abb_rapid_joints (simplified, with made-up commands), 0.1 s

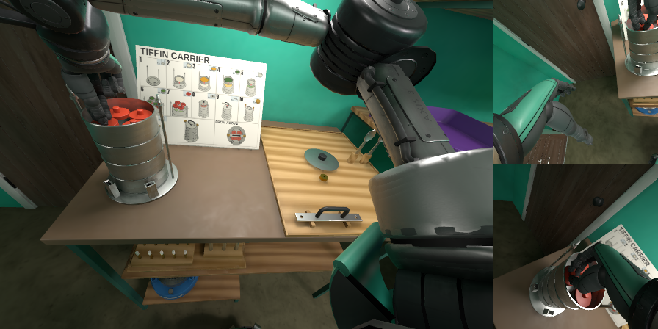R joints 133 27 -102 97 78 -75 73, 592 -19 201, 6 0 -100, 100 0 6, 2, tips 14 36 124, 24 54 125, 6 53 125, -10 43 56, -22 42 51. L joints 103 72 -52 127 82 -98 51, 458 244 246, 0 0 -100, -100 0 0, 96, tips 15 12 123, 21 -106 124, 4 -106 125, -13 -107 122, -28 -104 102. Torso joints 150. Base. Head -35 29. Camera 184 -52 395, 57 -50 -65, -56 -82 14
T_ROB_R: MoveAbsJ [133.5,26.6,-101.9,96.7,77.6,-74.5,72.9], v10, fine, tool0;
T_ROB_R: g_MoveTo 2.3;
T_ROB_R: Set_thumb [14.5,36.2,123.6];
T_ROB_R: Set_index [24.2,53.7,125.4];
T_ROB_R: Set_middle [5.9,53.4,125.1];
T_ROB_R: Set_ring [-10.5,42.6,55.9];
T_ROB_R: Set_little [-22.3,42.1,50.7];
T_ROB_L: MoveAbsJ [103.5,72.1,-52.1,126.9,82.0,-97.6,50.6], v10, fine, tool0;
T_ROB_L: g_MoveTo 96.0;
T_ROB_L: Set_thumb [15.1,12.0,123.1];
T_ROB_L: Set_index [21.1,-105.7,124.2];
T_ROB_L: Set_middle [4.0,-106.2,125.3];
T_ROB_L: Set_ring [-12.5,-106.9,121.5];
T_ROB_L: Set_little [-28.1,-104.4,102.2];
Set_torso [149.9];
Set_base [0.0,0.0,0.0];
Set_head [-35.1,29.4];

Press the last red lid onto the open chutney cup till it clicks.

T_ROB_R: MoveAbsJ [133.4,26.6,-101.9,96.7,77.5,-74.5,73.0], v10, fine, tool0;
T_ROB_R: g_MoveTo 0.0;
T_ROB_R: Set_thumb [15.1,51.7,117.9];
T_ROB_R: Set_index [21.8,44.9,122.0];
T_ROB_R: Set_middle [5.2,44.9,121.2];
T_ROB_R: Set_ring [-10.2,42.4,56.1];
T_ROB_R: Set_little [-21.6,41.3,51.3];
Set_head [-35.0,29.4];
